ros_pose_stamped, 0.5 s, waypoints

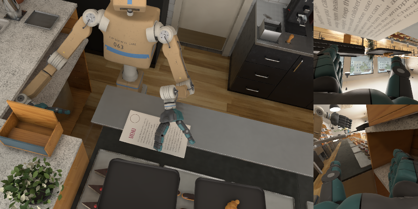R 651 -280 1113, 34 94 -7, 91 -35 -21, 156, tips 0 -96 181, 43 93 184, 14 93 184, -14 93 184, -43 93 184. L 682 432 1307, 76 35 -54, -43 90 -3, 156, tips 0 97 180, 43 -93 183, 14 -93 183, -14 -93 183, -43 -93 183. Camera 1295 360 2516, -56 -5 -83, -22 97 9
right_pose: {position: {x: 0.6507, y: -0.2804, z: 1.1129}, orientation: {x: -0.641, y: -0.353, z: -0.514, w: 0.448}}
right_gripper: {position: 0.1564}
right_thumb: {thumb_x: 0.0000, thumb_y: -0.0958, thumb_z: 0.1806}
right_index: {index_x: 0.0427, index_y: 0.0929, index_z: 0.1837}
right_middle: {middle_x: 0.0142, middle_y: 0.0929, middle_z: 0.1837}
right_ring: {ring_x: -0.0142, ring_y: 0.0929, ring_z: 0.1837}
right_little: {little_x: -0.0427, little_y: 0.0929, little_z: 0.1837}
left_pose: {position: {x: 0.6820, y: 0.4317, z: 1.3066}, orientation: {x: -0.202, y: 0.854, z: 0.094, w: 0.469}}
left_gripper: {position: 0.1564}
left_thumb: {thumb_x: 0.0000, thumb_y: 0.0966, thumb_z: 0.1803}
left_index: {index_x: 0.0427, index_y: -0.0933, index_z: 0.1835}
left_middle: {middle_x: 0.0142, middle_y: -0.0933, middle_z: 0.1835}
left_ring: {ring_x: -0.0142, ring_y: -0.0933, ring_z: 0.1835}
left_little: {little_x: -0.0427, little_y: -0.0933, little_z: 0.1835}

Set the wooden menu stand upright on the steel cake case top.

right_pose: {position: {x: 0.6494, y: -0.2806, z: 1.1135}, orientation: {x: -0.640, y: -0.354, z: -0.513, w: 0.449}}
left_pose: {position: {x: 0.6833, y: 0.3923, z: 1.2986}, orientation: {x: -0.293, y: 0.869, z: 0.069, w: 0.393}}
left_thumb: {thumb_x: 0.0000, thumb_y: 0.0966, thumb_z: 0.1802}
left_index: {index_x: 0.0427, index_y: -0.0934, index_z: 0.1834}
left_middle: {middle_x: 0.0142, middle_y: -0.0934, middle_z: 0.1834}
left_ring: {ring_x: -0.0142, ring_y: -0.0934, ring_z: 0.1834}
left_little: {little_x: -0.0427, little_y: -0.0934, little_z: 0.1834}
